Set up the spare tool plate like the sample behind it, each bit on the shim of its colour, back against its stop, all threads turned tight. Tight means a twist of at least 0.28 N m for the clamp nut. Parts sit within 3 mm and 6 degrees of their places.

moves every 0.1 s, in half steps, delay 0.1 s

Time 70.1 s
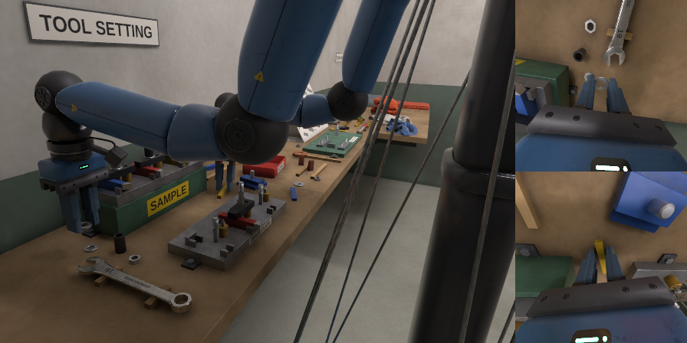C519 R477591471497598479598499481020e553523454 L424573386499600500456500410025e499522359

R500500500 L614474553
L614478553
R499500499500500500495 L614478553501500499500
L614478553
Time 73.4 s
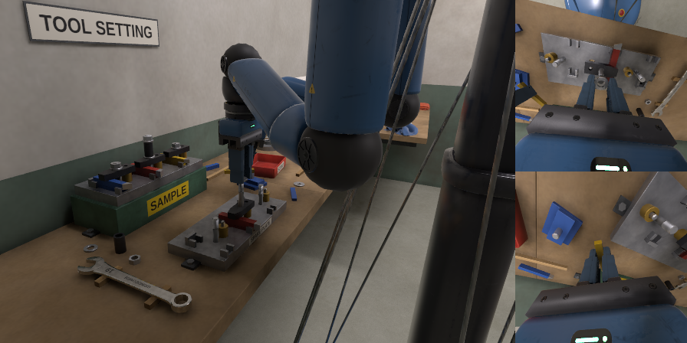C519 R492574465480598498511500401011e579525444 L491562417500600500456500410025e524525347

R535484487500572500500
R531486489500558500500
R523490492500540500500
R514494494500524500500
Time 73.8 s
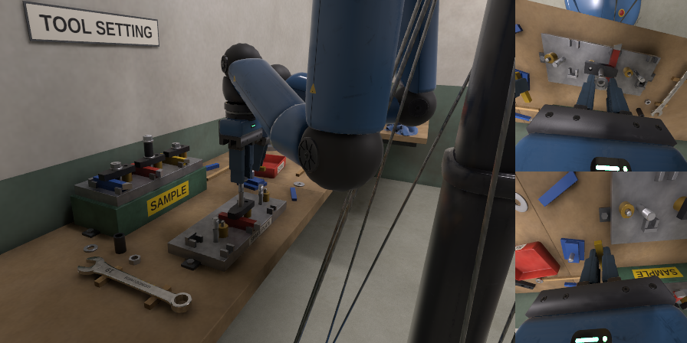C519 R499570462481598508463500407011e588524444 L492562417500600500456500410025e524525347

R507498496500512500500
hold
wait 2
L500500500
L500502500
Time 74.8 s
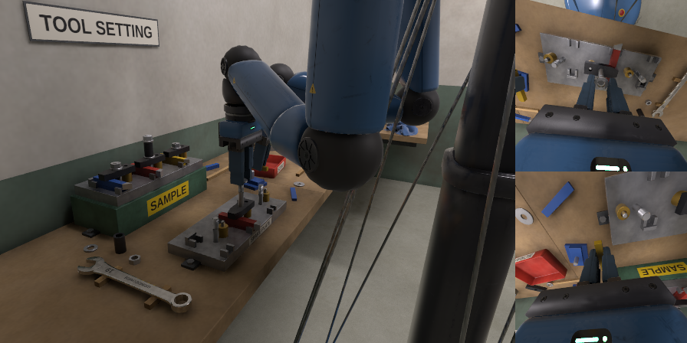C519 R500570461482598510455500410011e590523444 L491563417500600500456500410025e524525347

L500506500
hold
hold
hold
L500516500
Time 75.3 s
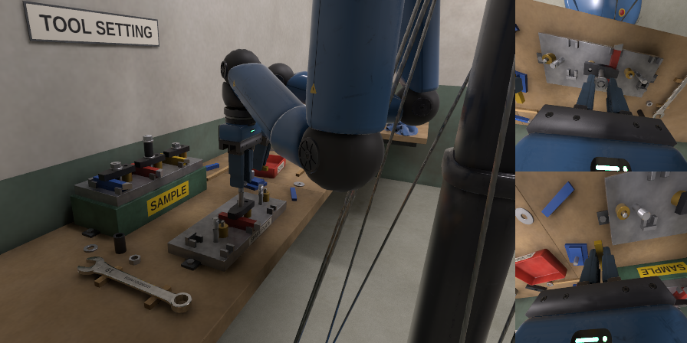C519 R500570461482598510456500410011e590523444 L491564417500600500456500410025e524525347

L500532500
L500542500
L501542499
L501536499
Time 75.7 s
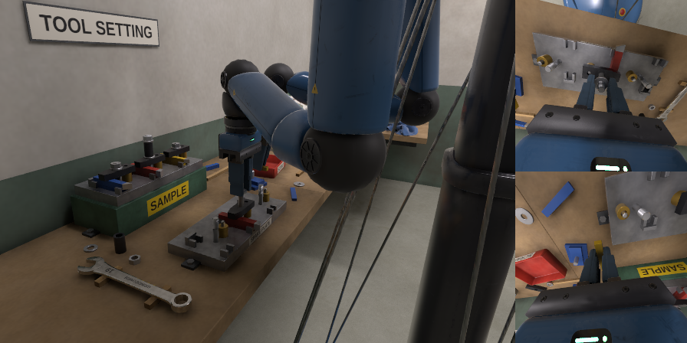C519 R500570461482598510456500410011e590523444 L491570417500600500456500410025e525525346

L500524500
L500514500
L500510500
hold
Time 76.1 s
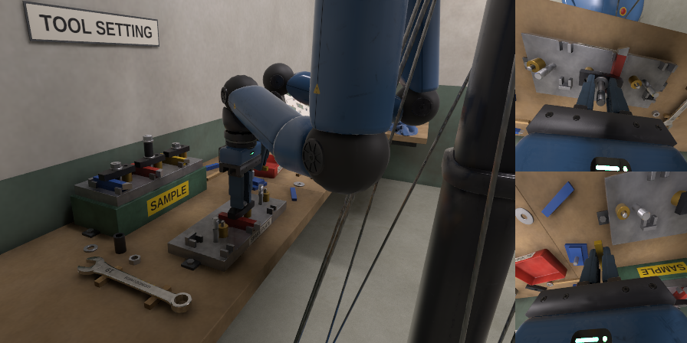C519 R500570461482598510456500410011e590523444 L491576417500600500456500410025e525525345

hold
hold
L500500500499500501510
L500500500499500501508
hold
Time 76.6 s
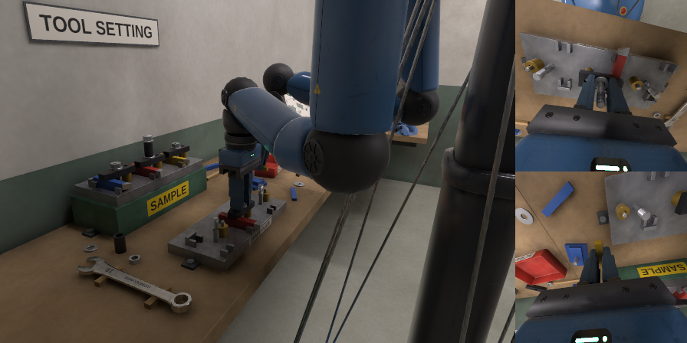C519 R500570461482598510456500410011e590523444 L491577417500600500456500410025e525525345

hold
hold
hold
hold
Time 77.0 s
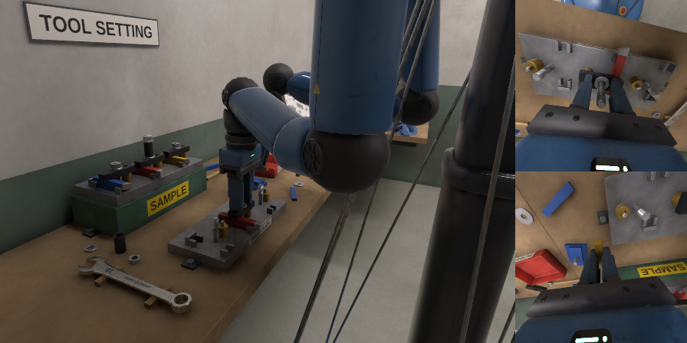C519 R500570461482598510456500410011e590523444 L491577417500600500456500410033e525525345

hold
L500486500500502500500
L500466500500504500500
L499440501504510501500
L499424501506518503500
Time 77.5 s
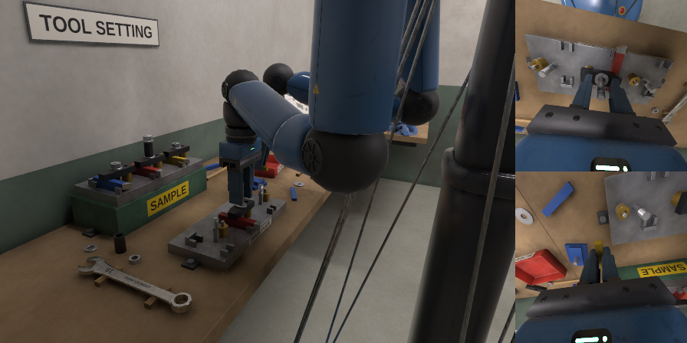C519 R500570461482598510456500410011e590523444 L491572417500600500453500412033e525525345

L493428504507530504500
L486444508506542506487
L476470510503562506500
L469492511499582504500
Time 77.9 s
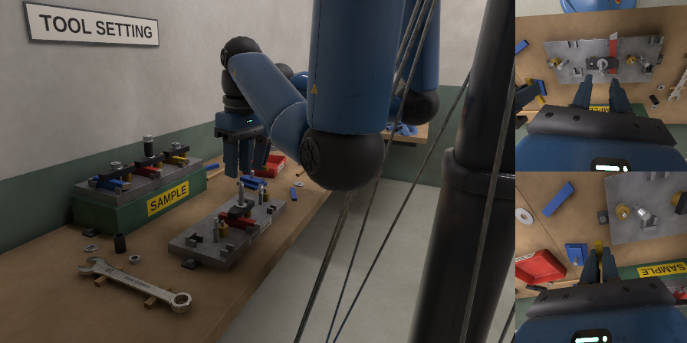C519 R500570461481598510456500410011e590523444 L489558418497600506431502427030e524525346

L467504513496590504500
L469508511496592504500
L470512510496592504500
L475512508496592504500
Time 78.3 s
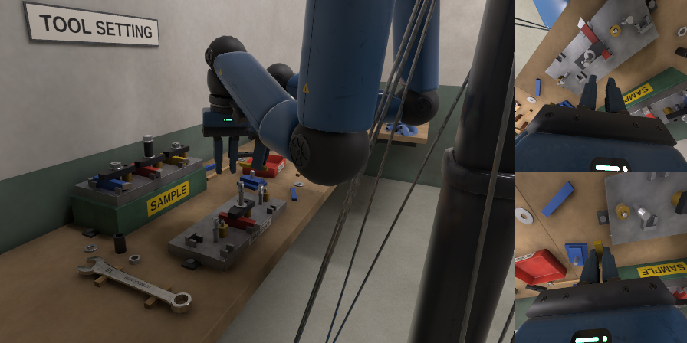C519 R500570461482598510456500410011e590523444 L482559420498600505401499487020e522525351

L475512508494590503500
L475512508494592503500
L473512510496592501500
L475512508494592500500
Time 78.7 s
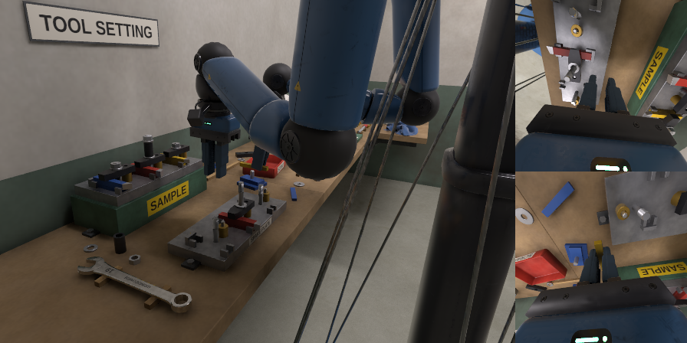C519 R500570461481598510456500410011e590523444 L476562423499600502416498554020e519525356

R501496487 L475512508496592499500
R504492467 L473514510499592499500
R507486439 L473514510500592500500
R510482414 L473512510500592500500
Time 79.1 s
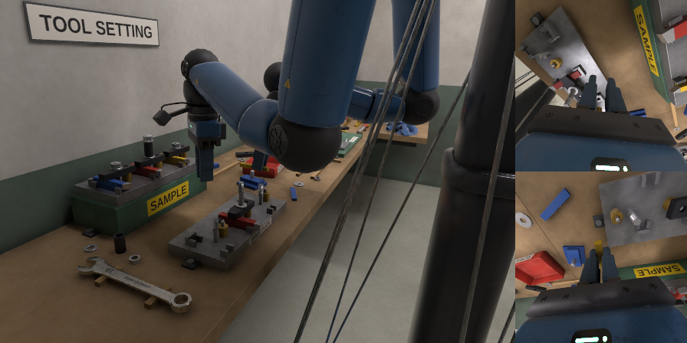C519 R501569456482598510455501411011e590523445 L470565425501600500470500595020e515525361

R510480400 L469512511501590501500
R510486400 L469514511501588501500
R509506418 L470514510500576500500
R506530443 L473512510500562500500
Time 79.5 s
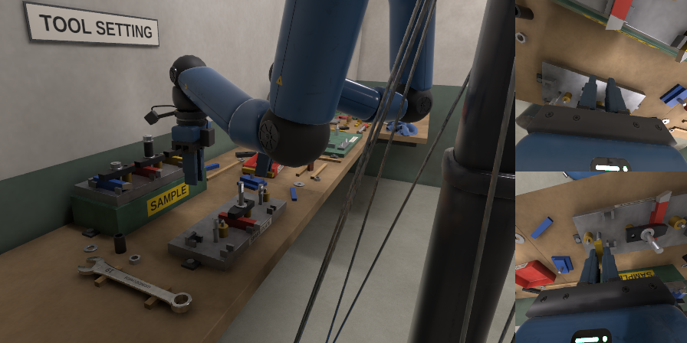C519 R503566435481598511455501410011e590523452 L464568427500600500535500594020e512524364

R503550472497500500500 L482508507501544501500
R503560492 L490504504501526501500
R501548499 L496502501499512501500
R501528499
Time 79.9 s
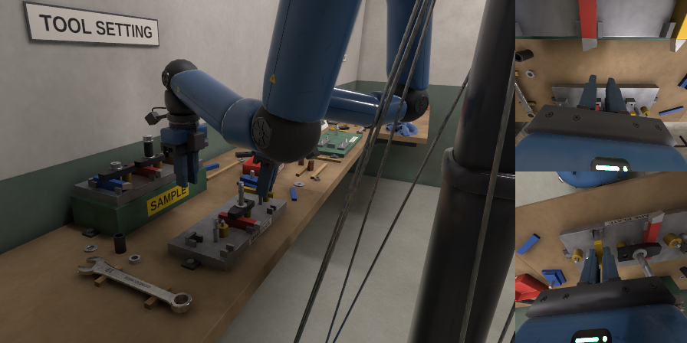C519 R504577430482598510455500411011e589523454 L460570428500600500560500580020e510523367

R501512499 L501500501500500500500
hold
hold
hold
hold
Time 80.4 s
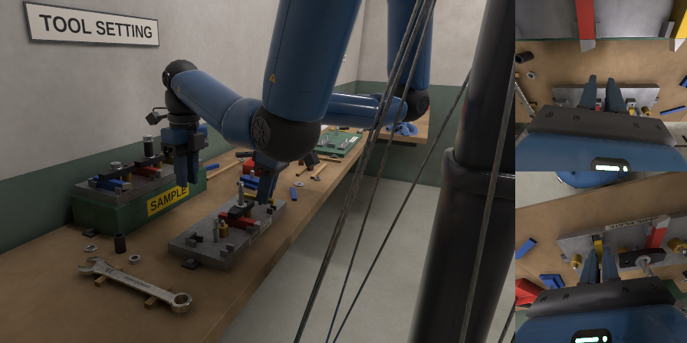C519 R504579430481598509455500410011e589523454 L460570429500600500561500579020e509523367

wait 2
R500500503
R500504506
R501508504
R500510503
R500508503
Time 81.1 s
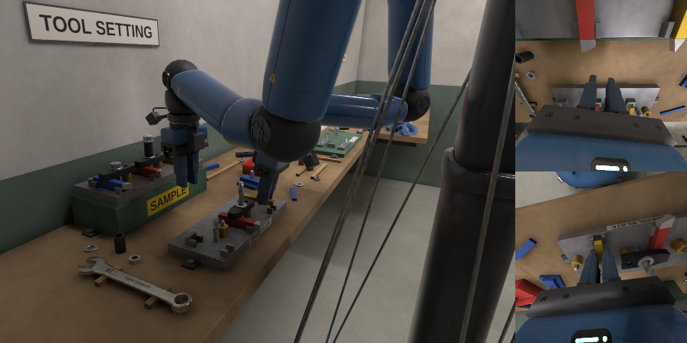C519 R504581431481598509455500410011e589523454 L460570429500600500561500579020e509523367

hold
hold
R499500496
R499502496
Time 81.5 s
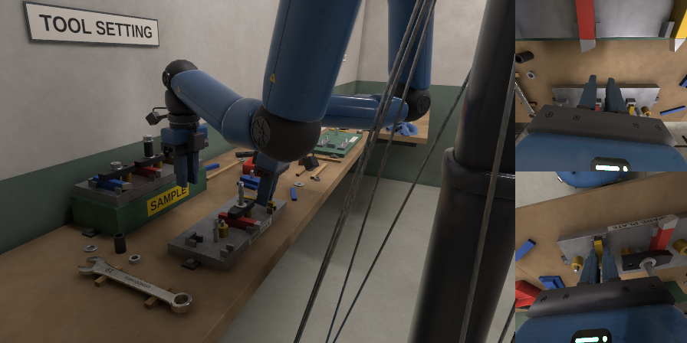C519 R504582431481598509455500410011e590523454 L460570429500600500561500579020e509523367

R500502500
R501504501
R500508503
R499514504
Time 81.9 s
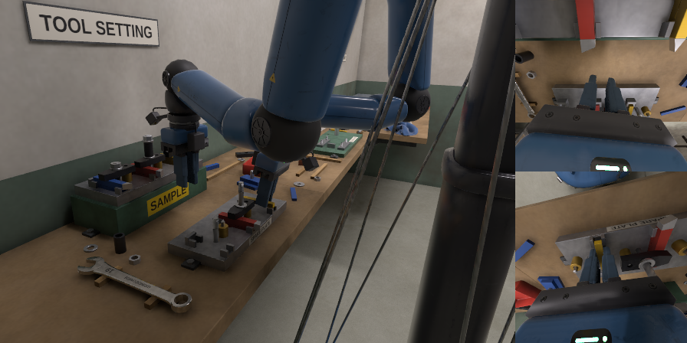C519 R504582431481598509455500410011e589523454 L460570429500600500561500579020e509523367

R500500500500500500500
R499500501
hold
hold
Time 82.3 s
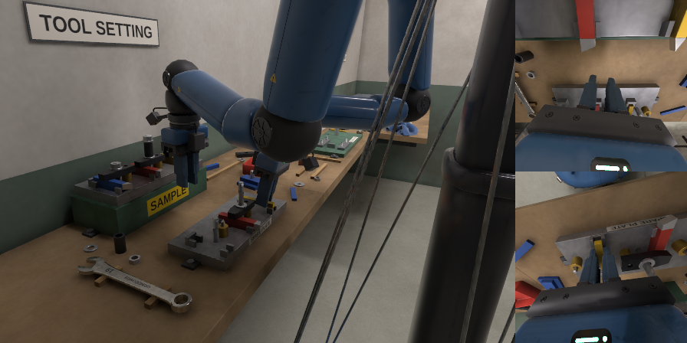C519 R503582431481598509456500410011e589523454 L460570429500600500561500579020e509523367

hold
hold
R501490501
R500484503
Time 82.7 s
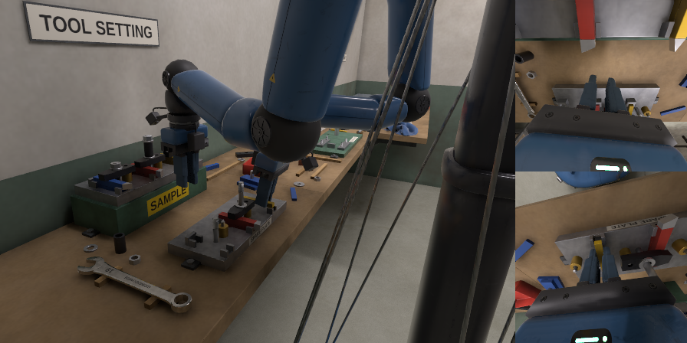C519 R504582431481598509456500410011e589523454 L460570429500600500561500579020e509523367

R499488501
R499494499
hold
hold
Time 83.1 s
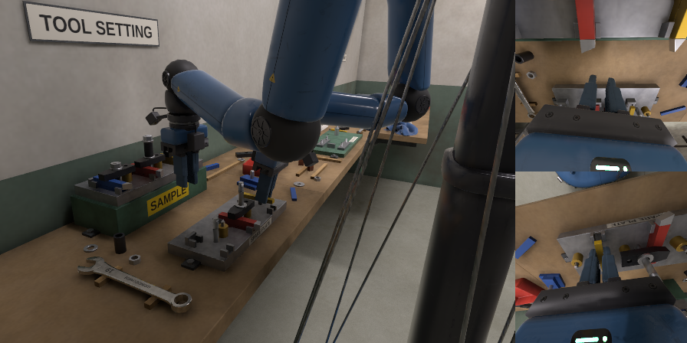C519 R503580431481598509456500410011e589523454 L460570429500600500561500579020e509523367

hold
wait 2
R501502499501500499500
R504504499
R504506499
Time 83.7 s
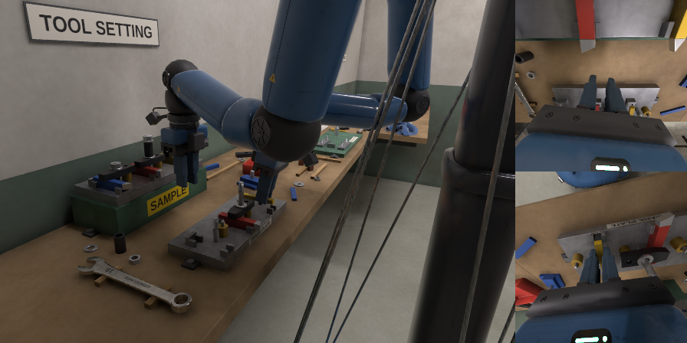C519 R504580431482598509456500410011e589523454 L460570429500600500561500579020e509523367

R503508500
R501508501
hold
R500502500
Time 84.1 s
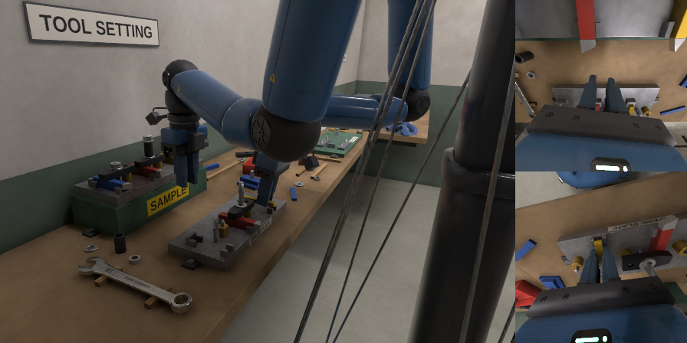C519 R504582431482598509456500410011e589523454 L460570429500600500561500579020e509523367

R499500496
R499500496
R500502500
R500504503500498500500
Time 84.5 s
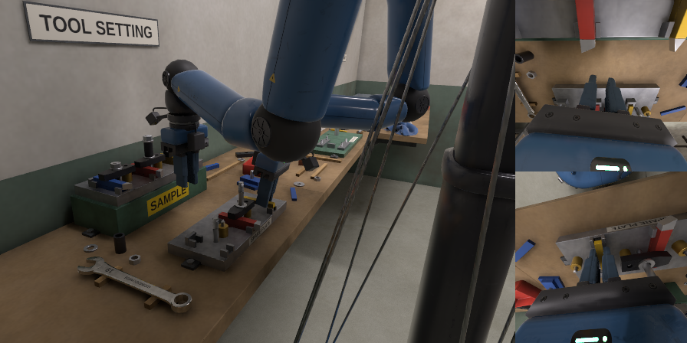C519 R504582431482598510455500410011e589523454 L460570429500600500561500579020e509523367

R500510503
R499514504
R499500501
hold
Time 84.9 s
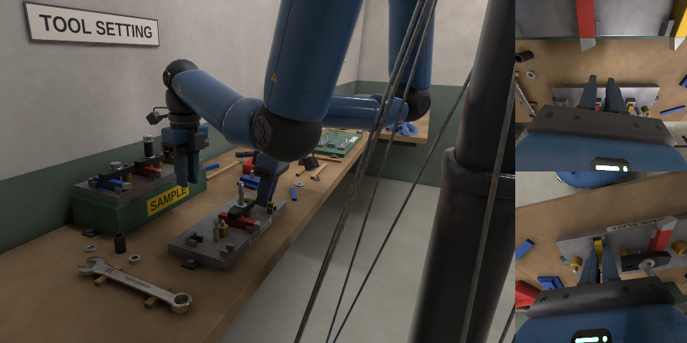C519 R504582431481598509456500410011e589523454 L460570429500600500561500579020e509523367

hold
hold
hold
hold
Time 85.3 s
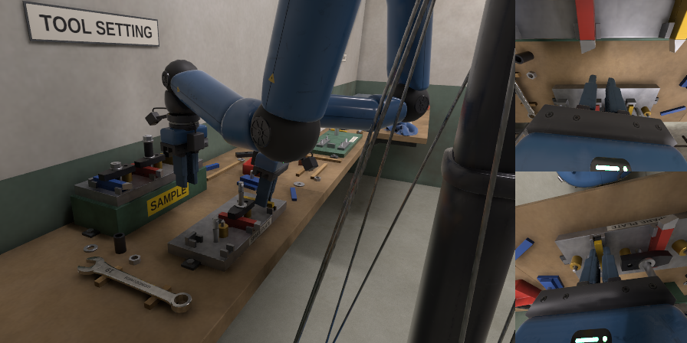C519 R503582431481598509456500410011e589523454 L460570429500600500561500579020e509523367

R501490501
R500482503
hold
R499496499
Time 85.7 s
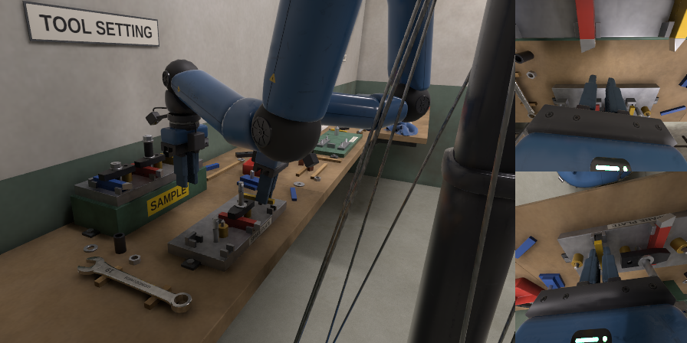C519 R504580431482598509456500410011e589523454 L460570429500600500561500579020e509523367

hold
hold
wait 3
R503500500
R504502499500502500500
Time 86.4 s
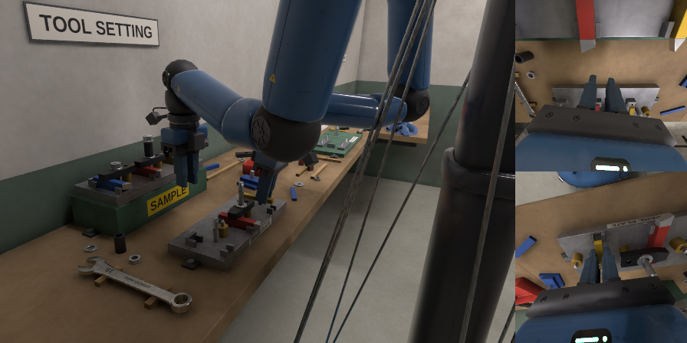C519 R503580431482598509456500410011e589523454 L460570429500600500561500579020e509523367

R504506499
R501508499
R500508500
R500504503
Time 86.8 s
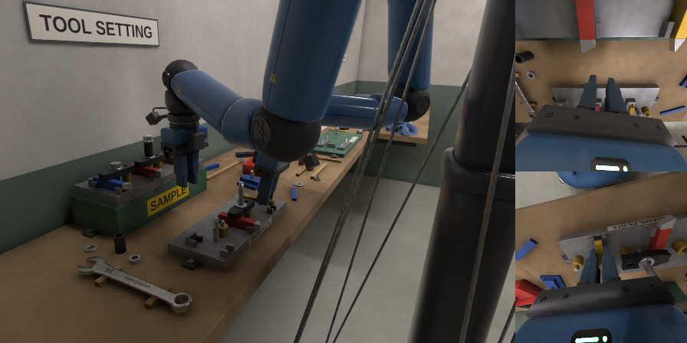C519 R504581431482598510455501410011e589523454 L460570429500600500561500579020e509523367

R501502501
R499500496
R499500496
R500502500
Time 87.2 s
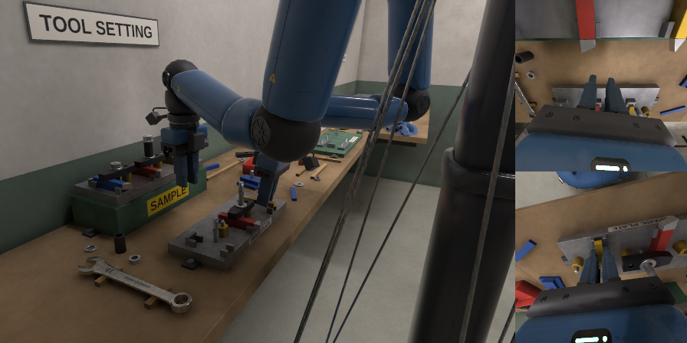C519 R504582431482598509455500410011e589523454 L460570429500600500561500579020e509523367

R500504503
R500508503
R497512503
R497510500
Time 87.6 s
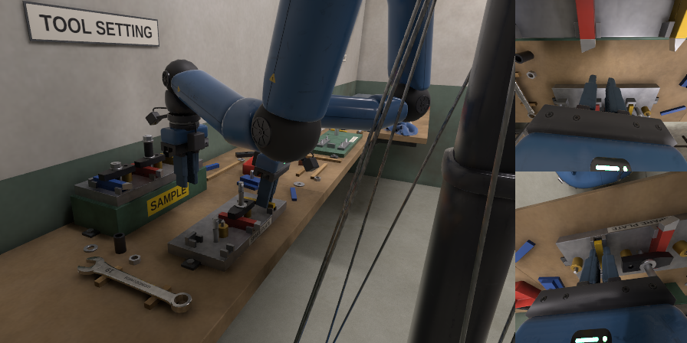C519 R504583431482598509456500410011e589523454 L460570429500600500561500579020e509523367

R500510500
R500508500
hold
hold
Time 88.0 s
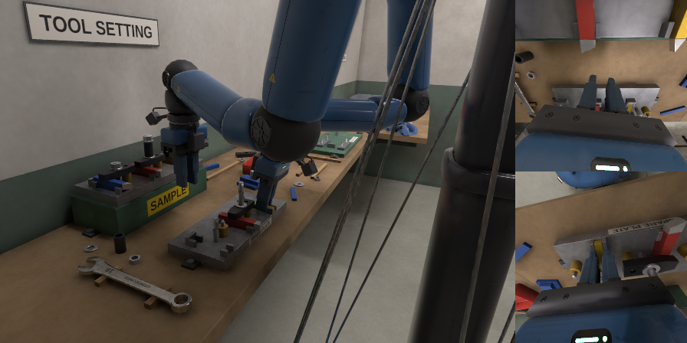C519 R504585431482598510456500410011e589523454 L460570429500600500561500579020e509523367

R500498500500500500510
R500500500500500500507
hold
hold
hold
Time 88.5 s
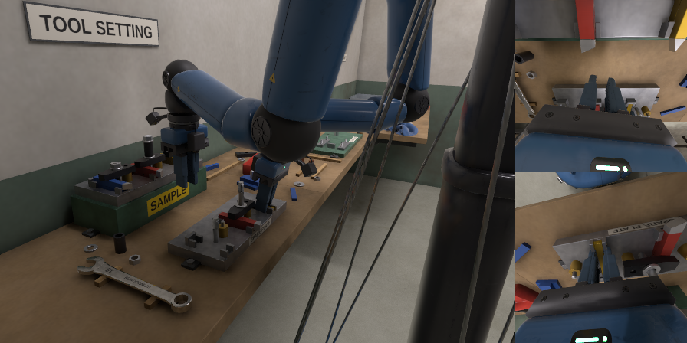C519 R503585431482598509455500410018e589523454 L460570429500600500561500579020e509523367

hold
R504486499
R506472497
R504454499
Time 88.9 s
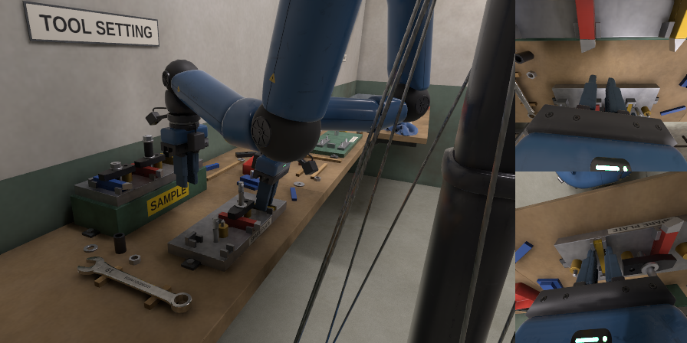C519 R504583431482598509456500410018e589523454 L460570429500600500561500579020e509523367

R504438499500498500500
R501426499
R503424503499494499522
R514440520499486496500
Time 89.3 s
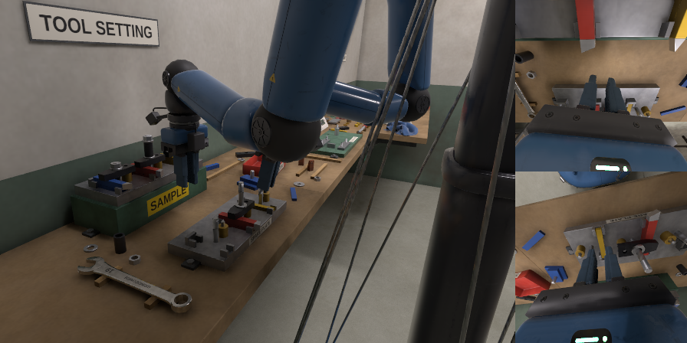C519 R505569431481598509457500410018e589523454 L460570429500600500561500579020e509523367

R530464538499476493500
R548492562499460490500
R561510578497446489500
R565518582499442487500
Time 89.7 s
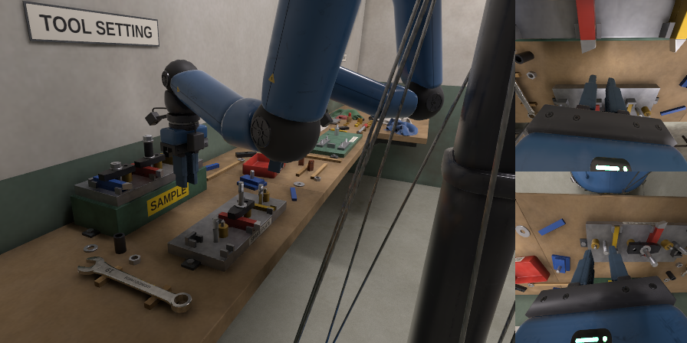C519 R512563441486599503480500402036e596522452 L460570429500600500561500579020e509523367

R562518579501440487500
R558518575501442487500
R555518572504448487500
R546518564504460490500
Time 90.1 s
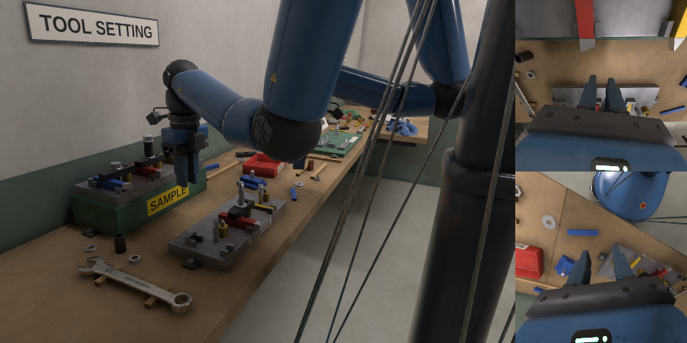C519 R526567458495600498523499403040e605518439 L460570429500600500561500579020e509523367

R539514554504470493500
R530510538503480494500
R518506524503488497500
R508504514501494499500
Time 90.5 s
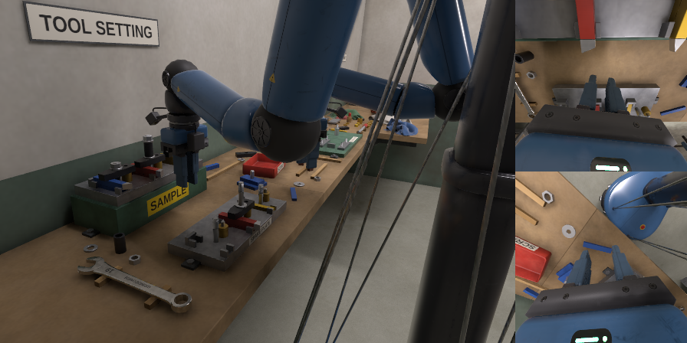C519 R534570468500600499543499410040e603518429 L460570429500600500561500579020e509523367

R503502506501498499500
hold
hold
hold
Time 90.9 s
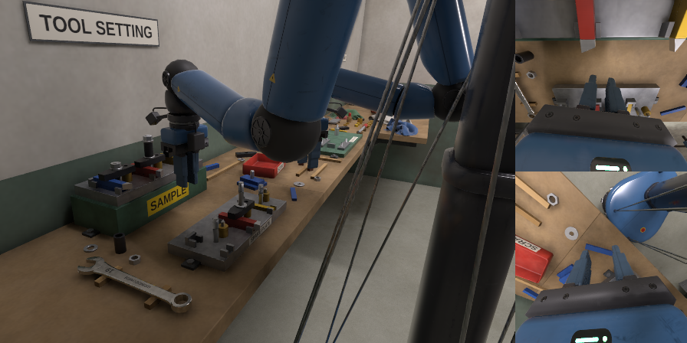C519 R534570469500600500544500410040e602518428 L460570429500600500561500579020e509523367

B500499500
B500497500
B500493500
B499490500
B499486500
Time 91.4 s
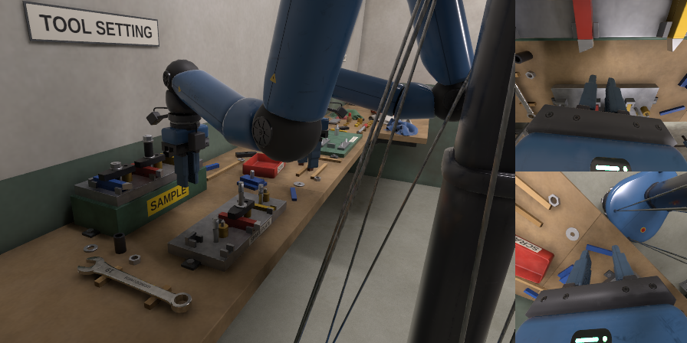C519 R535570470500600500544500410040e603518429 L460570430500600500561500579020e510523368

B499484500
B499480500
B498478500
B498475500
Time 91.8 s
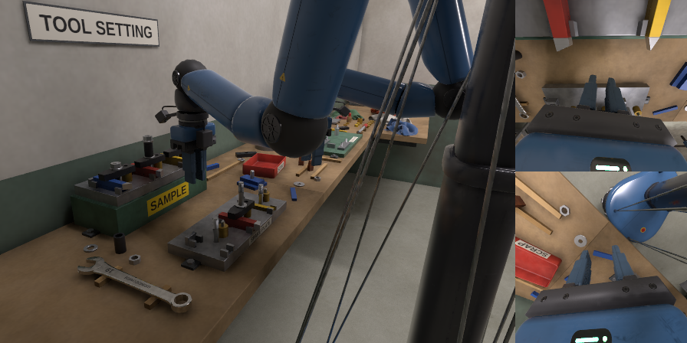C519 R538570476500600500544500410040e606518435 L464570436500600500561500579020e513523374

B498472500
B498469501
B498467501
B498464500
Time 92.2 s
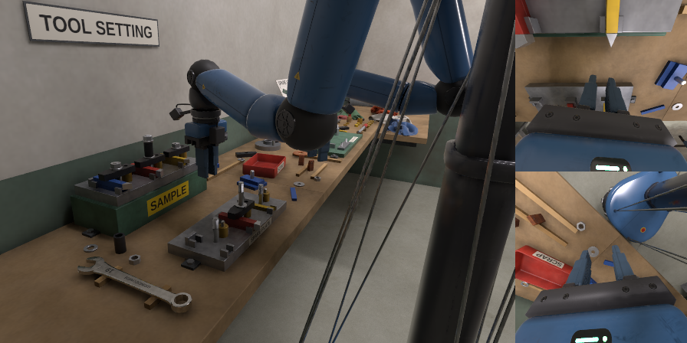C519 R544570487500600500544500410040e612518445 L470570446500600500561500579020e520523385

B498461500
B498459500
B497457500
B497455500
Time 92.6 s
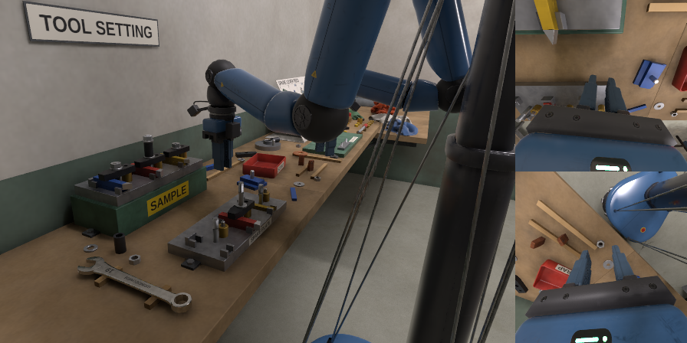C519 R553570501500600500544500410040e621518460 L479570461500600500561500579020e528523399

B497453500
B497451500
B497450501
B497448501
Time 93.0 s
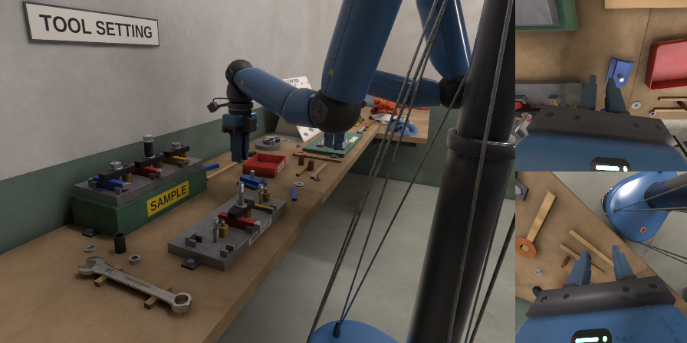C519 R563570519500600500544500410040e631518478 L489570479500600500561500579020e538523417

B496446500
B496445500
B497445500
B497444500
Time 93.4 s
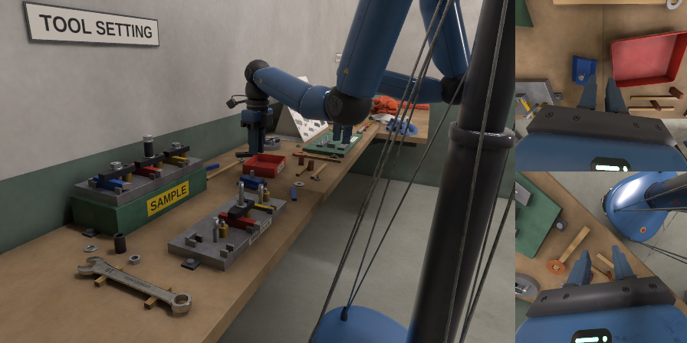C519 R575570540500600500544500410040e643518499 L501570499500600500561500580020e550523438

B496442500
B496442501
B496442501
B496441500
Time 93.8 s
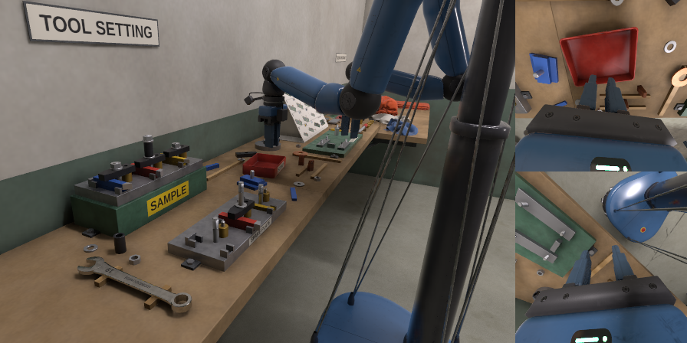C519 R587570562500600500545500410040e655518521 L513570521500600500560500580020e563523460

B496441500
B497442500
B497442500
B496443500
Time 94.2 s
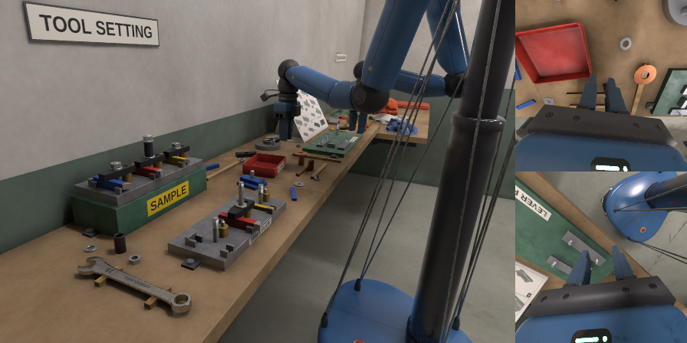C519 R601570584500600500545500410040e668518543 L526570544500600500560500580020e576523482

B496444501
B497444501
B497445500
B496446500
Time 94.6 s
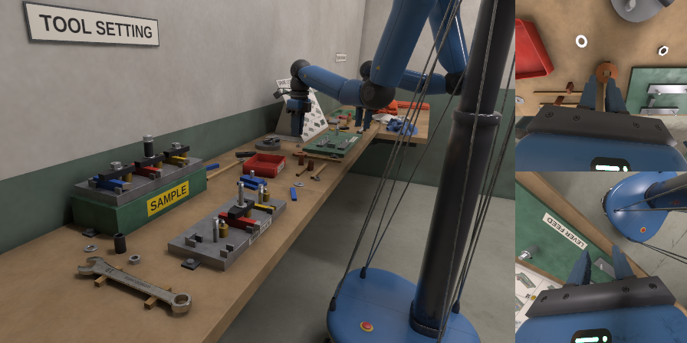C519 R613570606500600500545500411040e681518565 L539570565500600500560500580020e588523504

B496447500
B497449500
B497451500
B497453501
